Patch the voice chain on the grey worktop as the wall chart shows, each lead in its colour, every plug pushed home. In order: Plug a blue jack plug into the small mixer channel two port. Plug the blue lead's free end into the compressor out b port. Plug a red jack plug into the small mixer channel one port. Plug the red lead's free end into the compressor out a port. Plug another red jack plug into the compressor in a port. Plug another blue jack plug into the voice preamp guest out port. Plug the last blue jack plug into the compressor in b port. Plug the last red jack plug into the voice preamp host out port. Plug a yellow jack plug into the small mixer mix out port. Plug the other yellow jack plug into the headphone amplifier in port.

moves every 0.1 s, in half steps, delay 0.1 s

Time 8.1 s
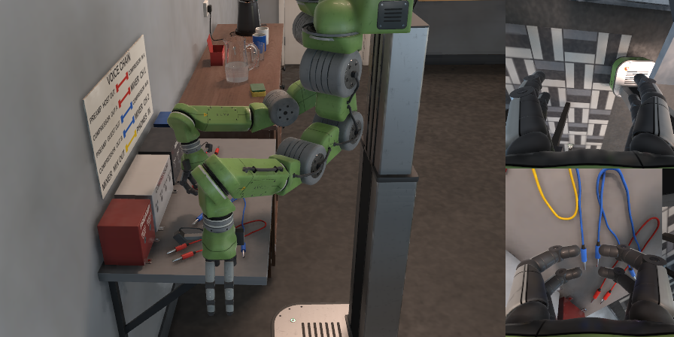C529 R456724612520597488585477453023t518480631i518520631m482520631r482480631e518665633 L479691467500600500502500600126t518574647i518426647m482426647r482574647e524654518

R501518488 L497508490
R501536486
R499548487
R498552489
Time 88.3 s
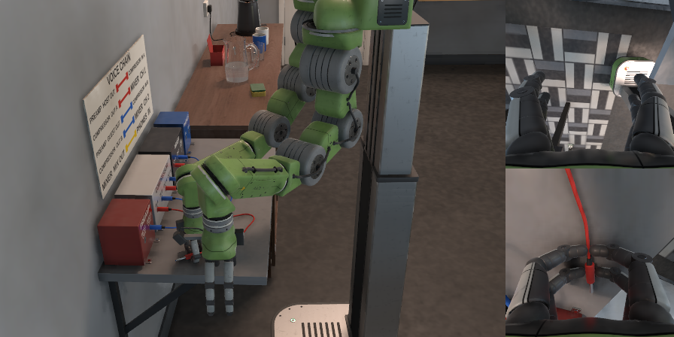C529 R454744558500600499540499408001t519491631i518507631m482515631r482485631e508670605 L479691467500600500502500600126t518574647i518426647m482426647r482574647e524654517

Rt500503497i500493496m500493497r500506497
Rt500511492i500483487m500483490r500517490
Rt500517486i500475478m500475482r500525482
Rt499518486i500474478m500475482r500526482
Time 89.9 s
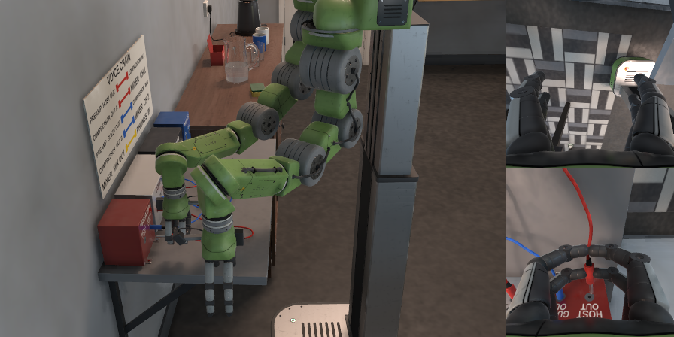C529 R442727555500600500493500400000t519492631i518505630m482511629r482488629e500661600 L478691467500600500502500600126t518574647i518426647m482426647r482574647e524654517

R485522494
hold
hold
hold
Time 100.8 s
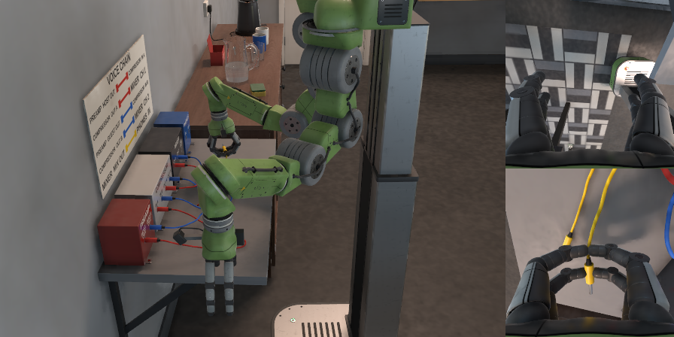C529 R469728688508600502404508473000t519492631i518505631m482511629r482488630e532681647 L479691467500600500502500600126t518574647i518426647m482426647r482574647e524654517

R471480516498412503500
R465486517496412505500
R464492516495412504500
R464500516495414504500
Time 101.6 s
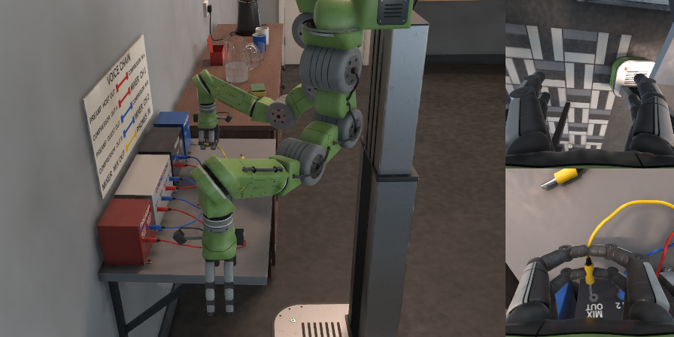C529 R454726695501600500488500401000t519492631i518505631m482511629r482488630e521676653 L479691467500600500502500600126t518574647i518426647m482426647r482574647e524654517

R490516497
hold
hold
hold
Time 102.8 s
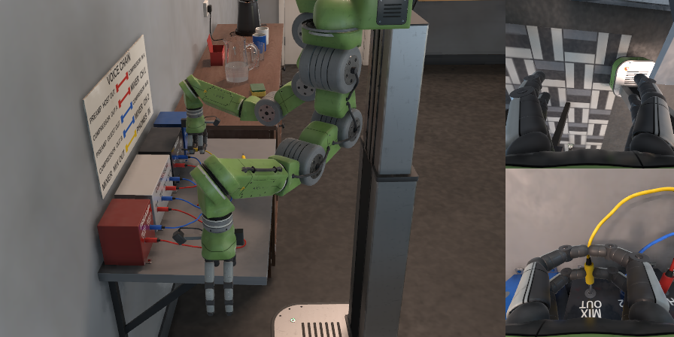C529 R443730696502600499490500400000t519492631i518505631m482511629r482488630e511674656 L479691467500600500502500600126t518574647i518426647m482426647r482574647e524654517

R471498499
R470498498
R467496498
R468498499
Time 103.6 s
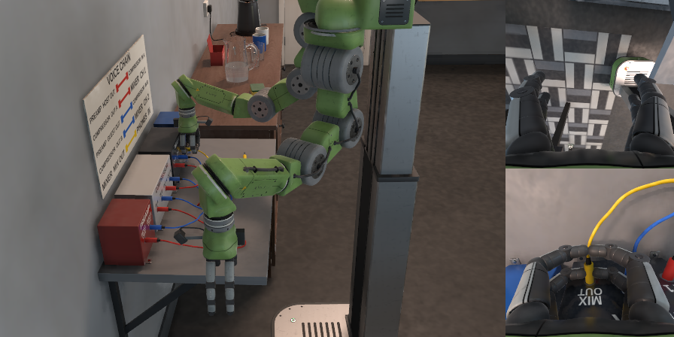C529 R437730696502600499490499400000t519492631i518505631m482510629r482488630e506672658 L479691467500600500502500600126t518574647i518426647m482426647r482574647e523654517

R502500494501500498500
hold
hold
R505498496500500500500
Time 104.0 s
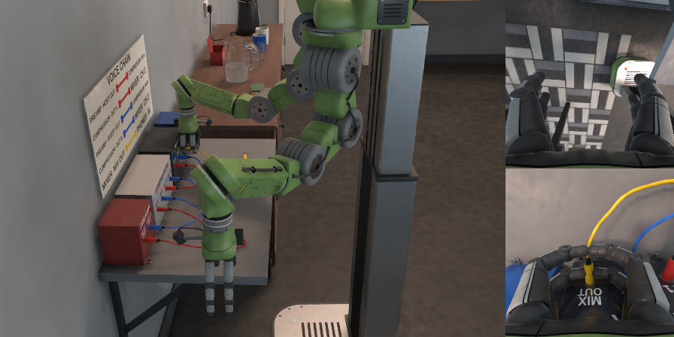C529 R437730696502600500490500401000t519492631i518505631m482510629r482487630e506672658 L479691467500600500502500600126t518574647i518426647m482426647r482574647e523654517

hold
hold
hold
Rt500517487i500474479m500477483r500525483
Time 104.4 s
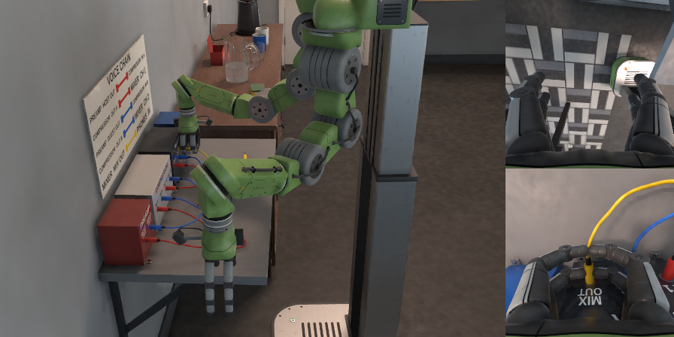C529 R437730696502600499490500401000t519492631i518505631m482510630r482488630e506672658 L479691467500600500502500600126t518574647i518426647m482426647r482574647e524654517

Rt500508493i500486488m500487491r500515490
Rt500495498i500505497m500501498r500501498
Rt500488501i500514500m500509501r500493501
Rt500487501i500516500m500510501r500492501
Rt500492501i500512501m500509502r500492501
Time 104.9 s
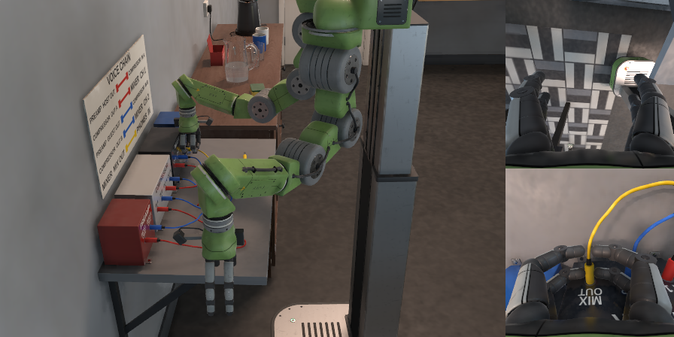C529 R438730696502600499490500401013t519484630i518513630m482515629r482484630e507672658 L479691467500600500502500600126t518574647i518426647m482426647r482574647e524654517

Rt500498500i500504501m500504501r500497501
Rm500501500
R505494496i500499500m500499500r500501500
R515478496
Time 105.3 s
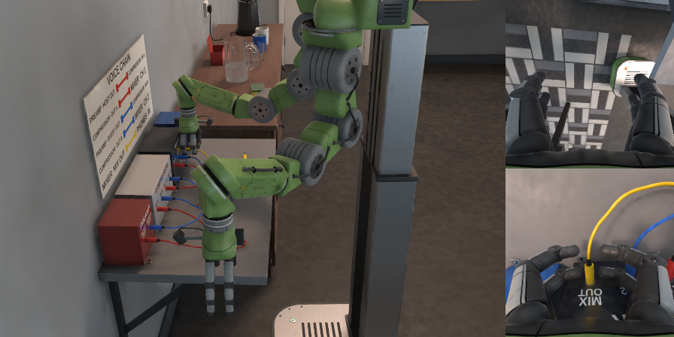C529 R438730696502600500490500401025t519479631i518521631m482521631r482479631e507672658 L479691467500600500502500600126t518574647i518426647m482426647r482574647e524654517

R535466493
R565462493500508500500
R585470492500524500500
R585484495501552498500
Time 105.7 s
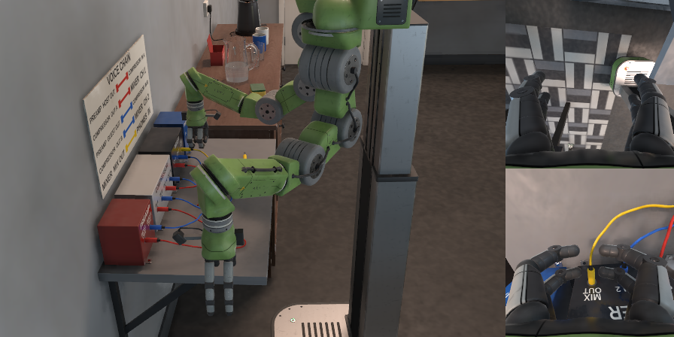C529 R449722696500600500482500402024t519480631i518520631m482520631r482480631e517674655 L479691467500600500502500600126t518574647i518426647m482426647r482574647e524654517

R578498498500574497500
R574508500498584499500
R572512500500586500500
R572514500501586498500
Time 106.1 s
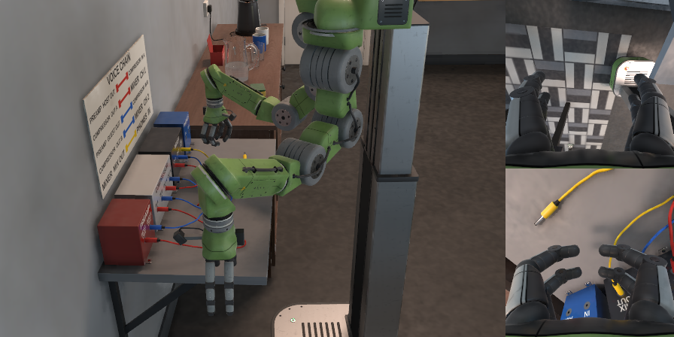C529 R463722696500600499437499422024t519480631i518520631m482520631r482480631e526677652 L479691467500600500502500600126t518574647i518426647m482426647r482574647e524654517

R572514500501586498500
R572516500501584498500
R567524499501576498500
R557536500501556498500
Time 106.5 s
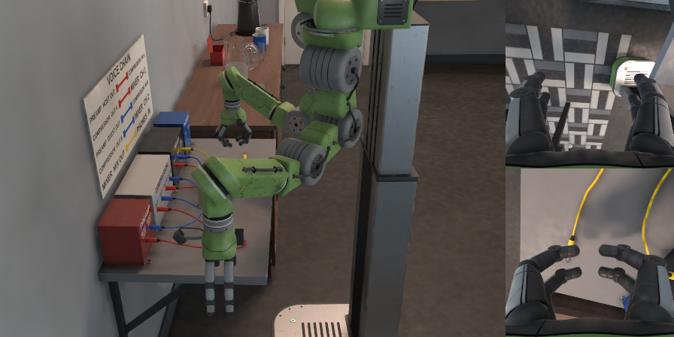C529 R479725698499600500403499474024t519480631i518520631m482520631r482480631e537681646 L479691467500600500502500600126t518574647i518426647m482426647r482574647e523654517

R544544497501534498500
R527540497
R515530496
R508514496
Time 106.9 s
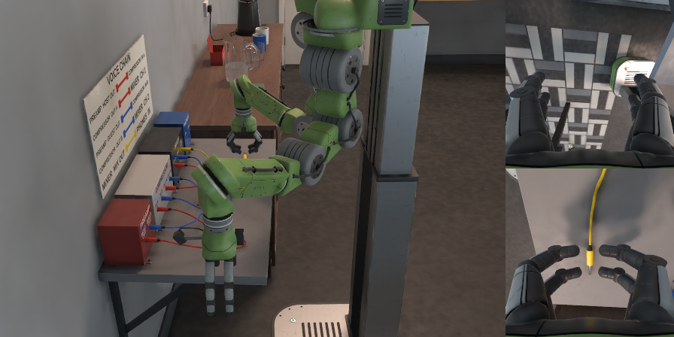C529 R487733698500600500400500496024t519480631i518520631m482520631r482480631e544684641 L479691467500600500502500600126t518574647i518426647m482426647r482574647e523654517

hold
R501500496500500500500
hold
R498506496
R496518495500502500500
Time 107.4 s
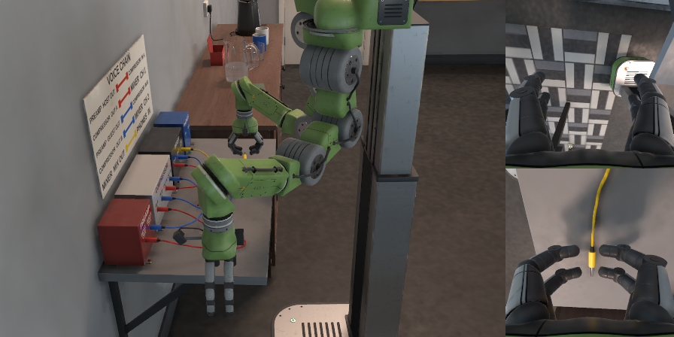C529 R487734698500600500400500495024t519480631i518520631m482520631r482480631e544685641 L479691467500600500502500600126t518574647i518426647m482426647r482574647e523654517

R495530494
R495536494500504500500
R496536495
R498532496
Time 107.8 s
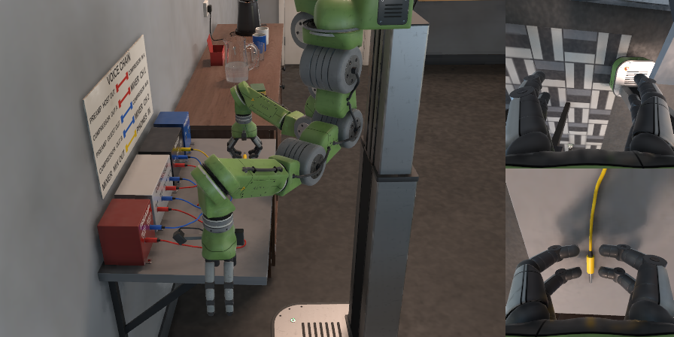C529 R486740698500600500400500498024t519480631i518520631m482520631r482480631e544686641 L479691467500600500502500600126t518574647i518426647m482426647r482574647e523654517

R501524496
R501512496
hold
hold
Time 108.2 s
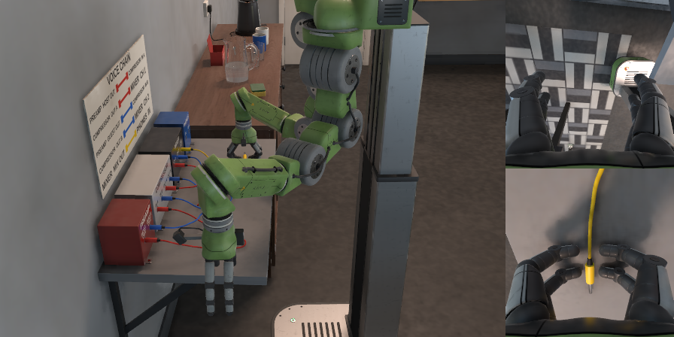C529 R486744698500600500400500498024t519480631i518520631m482520631r482480631e544686641 L479691467500600500502500600126t518574647i518426647m482426647r482574647e523654517

hold
hold
R499502494
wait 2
R499502494t500501500i500498500m500498500r500502500
Rt500505500i500495500m500495500r500505500
hold
Rt500504500i500495500m500495500r500505500
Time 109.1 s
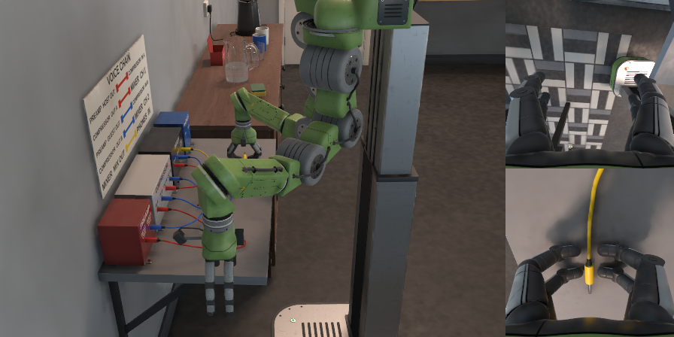C529 R486744698500600500400500498018t519483631i518517631m482517631r482483631e544686641 L479691467500600500502500600126t518574647i518426647m482426647r482574647e523654517

Rt500503500i500495500m500495500r500505500
Rt500503500i500495500m500495500r500505500
Rt500503500i500495500m500499500r500500499
Rt500504500i500495500m500501500r500499500
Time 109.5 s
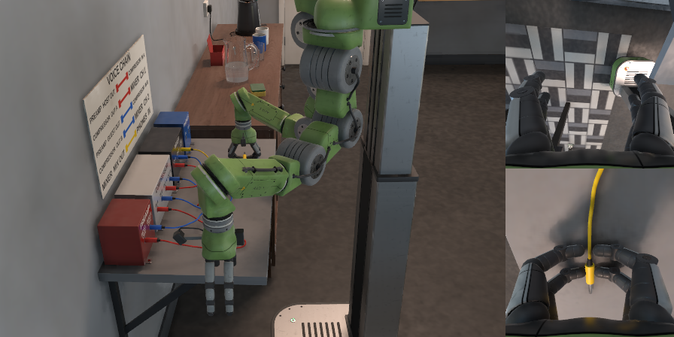C529 R486744698500600500400500498009t519487631i518511631m482513631r482487631e544686641 L479691467500600500502500600126t518574647i518426647m482426647r482574647e523654517

Rt500504500i500495500
Rt500504500i500495500
Rt500504500i500495500
Rt500504500i500494500
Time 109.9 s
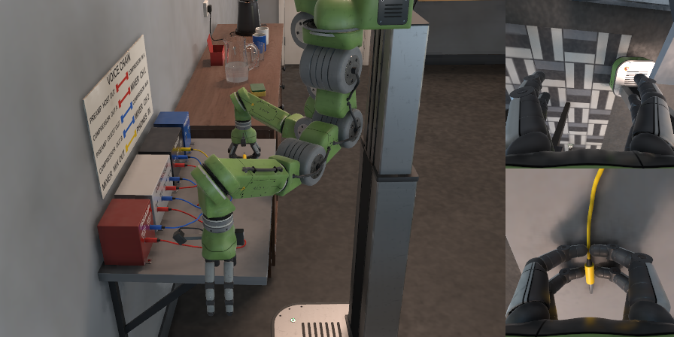C529 R486744698500600500400500498001t519490631i518507631m482514631r482485631e544686641 L479691467500600500502500600126t518574647i518426647m482426647r482574647e523654517

Rt500500499i500498499m500499499r500501499
Rt500506495i500490493m500490495r500510495
Rt500513490i500480485m500480488r500520488
Rt500519486i500473477m500474481r500526481
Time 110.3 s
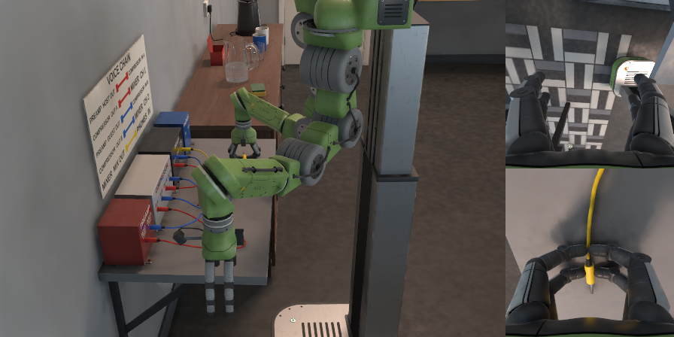C529 R486744698500600500400500498000t519491631i518506631m482512630r482487630e544686641 L479691467500600500502500600126t518574647i518426647m482426647r482574647e523654517

hold
Ri500474479m500476483
hold
hold
R500480497
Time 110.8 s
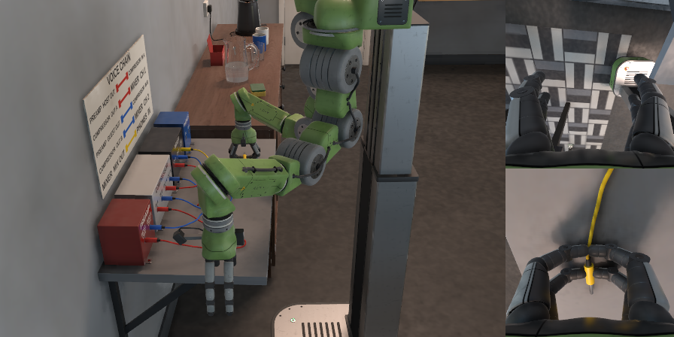C529 R486744698500600500400500498000t519492630i518505630m482511629r482488629e544686641 L479691467500600500502500600126t518574647i518426647m482426647r482574647e523654517

R498458496501496498500
R497436498501476498500
R490426503500452500500
R474432516500434500500
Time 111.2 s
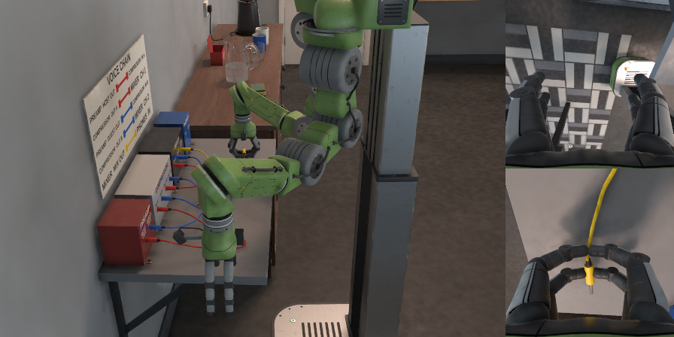C529 R486736698500600500400500491000t519492630i518505630m482511629r482488629e544685641 L479691467500600500502500600126t518574647i518426647m482426647r482574647e523654517

R457450528500424500500
R443470538501420498500
R438484544501418498500
R437490546500418500500
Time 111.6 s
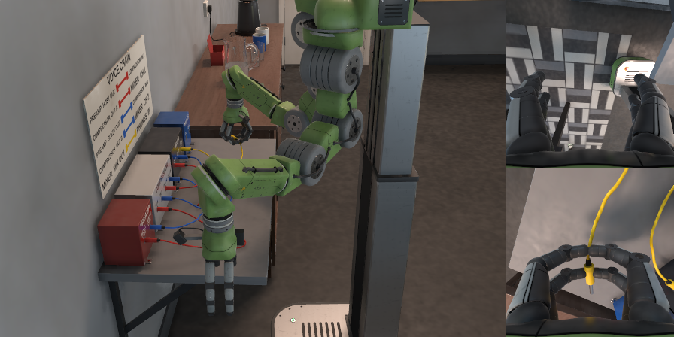C529 R477724704499600500419500442000t519492630i518505630m482511629r482488629e535681649 L479691467500600500502500600126t518574647i518426647m482426647r482574647e523654517

R437490546500418500500
R438494541500418500500
R437502539502422501500
R443518528502446501500
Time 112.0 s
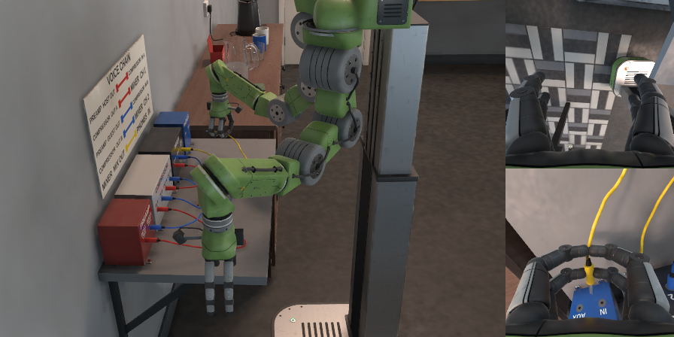C529 R463723715501600499467500406000t519493630i518505630m482511629r482488629e521675660 L479691467500600500502500600126t518574647i518426647m482426647r482574647e523654517

R452530515500472503500
R468532504500488503500r500525483
R482526497
R494514495
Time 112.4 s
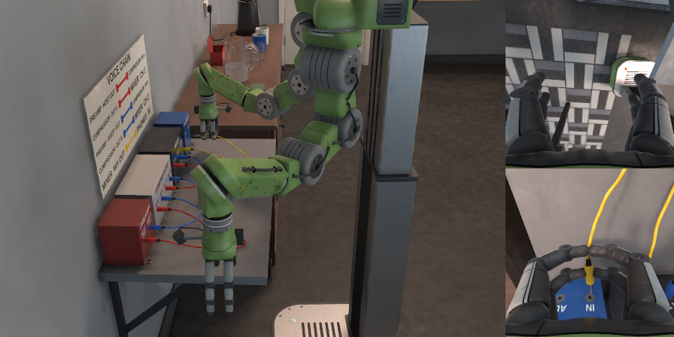C529 R453728720500600499493499400000t519493630i518505630m482511629r482488629e513673665 L479691467500600500502500600126t518574647i518426647m482426647r482574647e524654517

R501504496
hold
hold
hold
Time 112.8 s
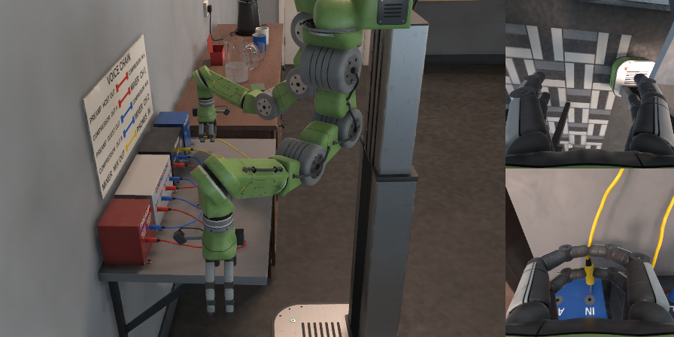C529 R451730720500600500493499400000t519493630i518505630m482511629r482488629e512673666 L479691467500600500502500600126t518574647i518426647m482426647r482574647e524654517

hold
hold
R505498496
hold
hold
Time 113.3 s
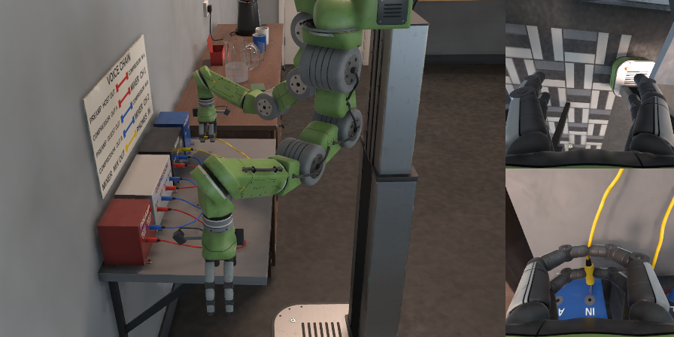C529 R452730720500600500493500400000t519493630i518505630m482511629r482488629e513673665 L479691467500600500502500600126t518574647i518426647m482426647r482574647e524654517

hold
R490502497502504501500
R478502496502510501500
R475500497
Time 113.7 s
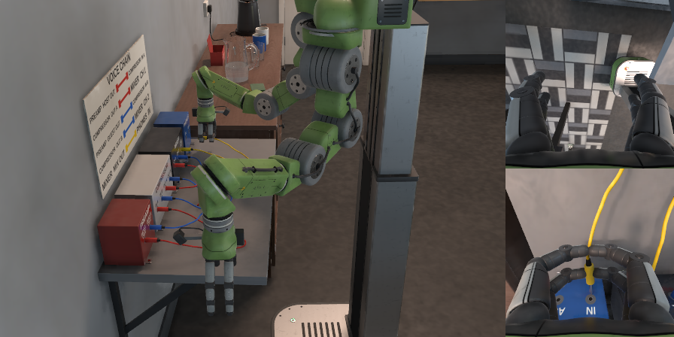C529 R449730720499600500489500401000t519493630i518505630m482511629r482488629e511673666 L479691467500600500502500600126t518574647i518426647m482426647r482574647e524654517

R478498496
R478498496
R478498496
R475498497
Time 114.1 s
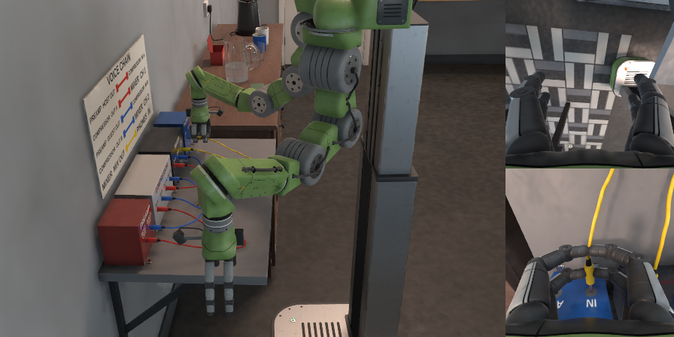C529 R444730720499600500488500401000t519493630i518505630m482511629r482488629e508671667 L479691467500600500502500600126t518574647i518426647m482426647r482574647e524654517

R472498497
R470498498
R470496498
R474496498
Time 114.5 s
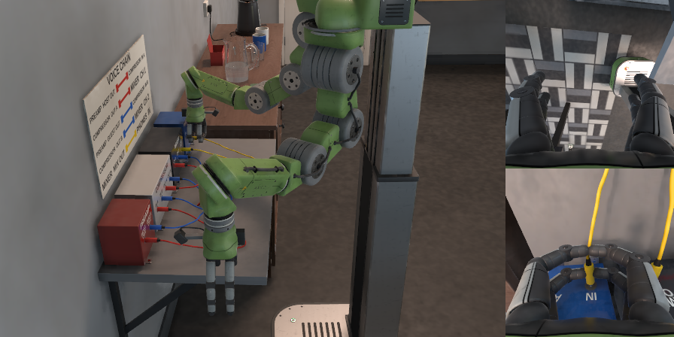C529 R440730721499600500488500401000t519493630i518505630m482511629r482488629e504669669 L479691467500600500502500600126t518574647i518426647m482426647r482574647e523654517

hold
R498498496
R505498496
R504498495
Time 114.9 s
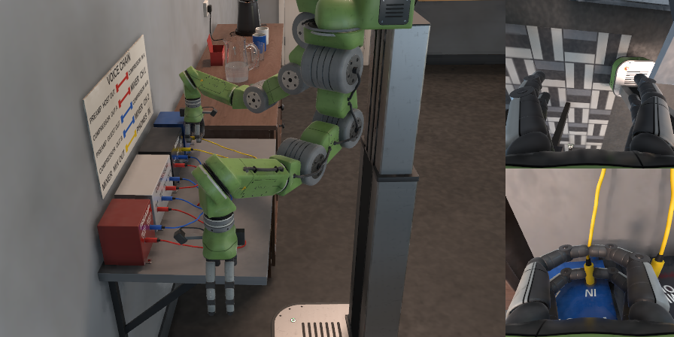C529 R439730721498600500488500401000t519493630i518505630m482511629r482488629e503668670 L479691467500600500502500600126t518574647i518426647m482426647r482574647e523654517

R504498495
hold
R502498494
R505498494
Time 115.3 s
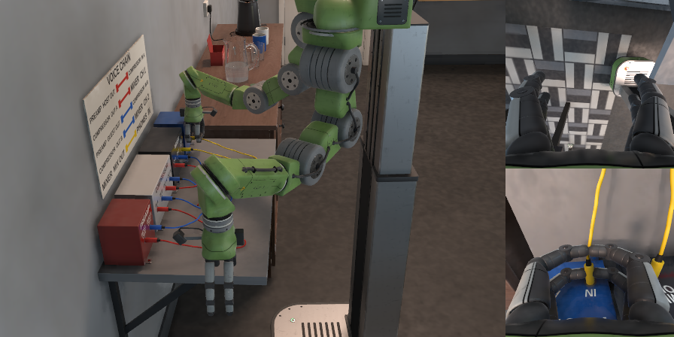C529 R439730721499600500488500401000t519493630i518505630m482511629r482488629e503669669 L479691467500600500502500600126t518574647i518426647m482426647r482574647e523654517

hold
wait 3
Rt499512491i500480484m500481487r500521487
Rt499500497i500496495m500494496r500507496
Rt500489501i500512500m500507501r500495501
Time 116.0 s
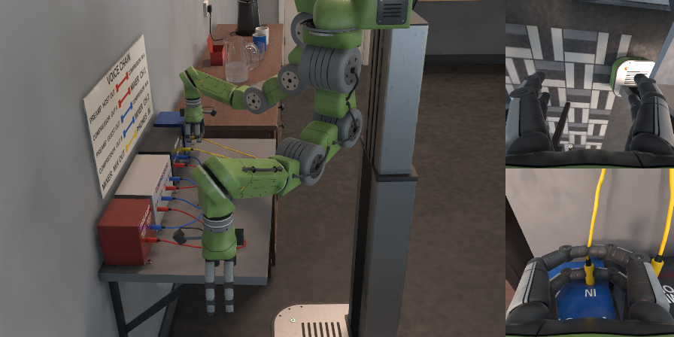C529 R439730721499600500488500401000t518492630i518505630m482511629r482487629e503669669 L479691467500600500502500600126t518574647i518426647m482426647r482574647e524654517

Rt500487501i500515500m500510501r500492501
Rt500488502i500516501m500510502r500492502
Rt500496500i500507501m500505501r500495501
Rr500499500
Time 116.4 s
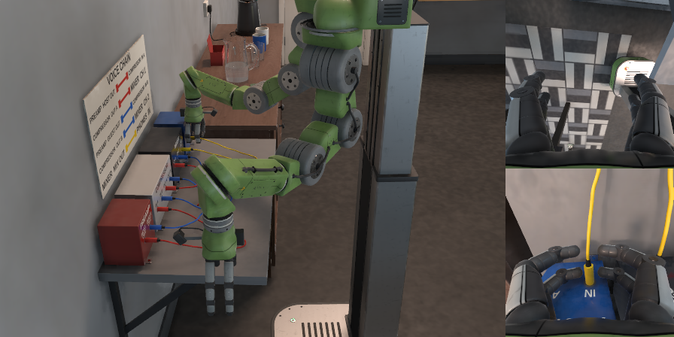C529 R439730720499600500488500401025t518479631i518520630m482520630r482480631e503669669 L479691467500600500502500600126t518574647i518426647m482426647r482574647e524654517

Ri500499500
R511486495m500499500
R519470494
R542460493
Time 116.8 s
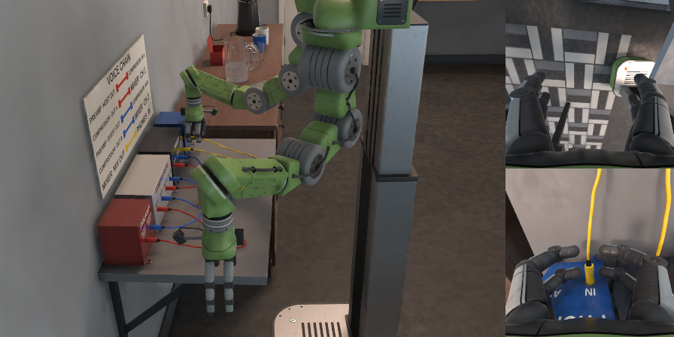C529 R440729720499600500488500401025t518479630i518520631m482520630r482480631e504669669 L479691467500600500502500600126t518574647i518426647m482426647r482574647e524654517

R567460492
R584464489
R593468488
R594474489
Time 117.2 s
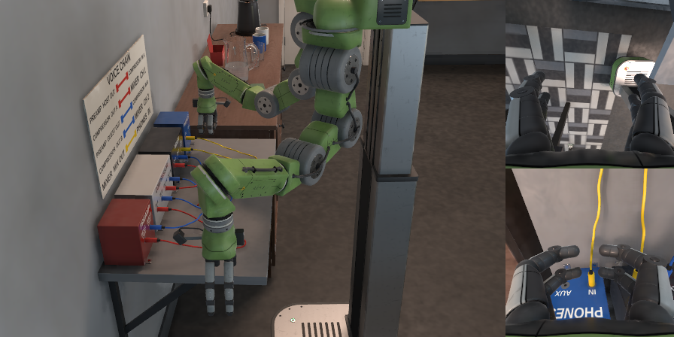C529 R454720720498600501489500401025t518480630i518520631m482520630r482480631e513671665 L479691467500600500502500600126t518574647i518426647m482426647r482574647e524654517

R591476490498500496500
R581480490
R569484491
R553490492
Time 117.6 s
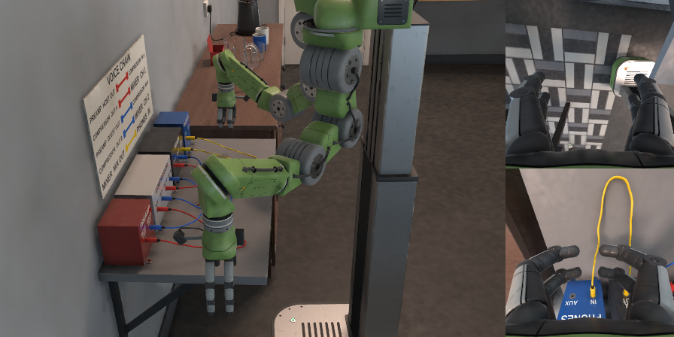C529 R472715718498600500488500401025t518480630i518520631m482520630r482480631e525673660 L479691467500600500502500600126t518574647i518426647m482426647r482574647e523654517

R537492493
R522496494
hold
hold
